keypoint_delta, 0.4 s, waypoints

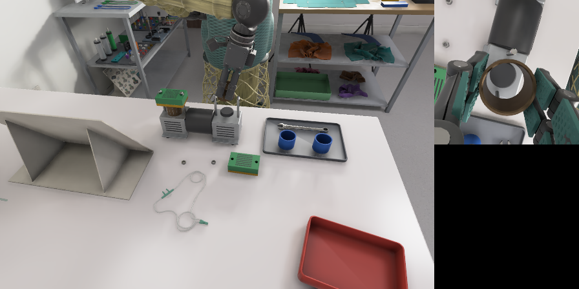R 7 408 649, -27 96 5, 20 1 98, 51. Base. Camera 603, -4 71 71, 100 5 0

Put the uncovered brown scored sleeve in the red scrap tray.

R500482500502500510498500490 B500500500
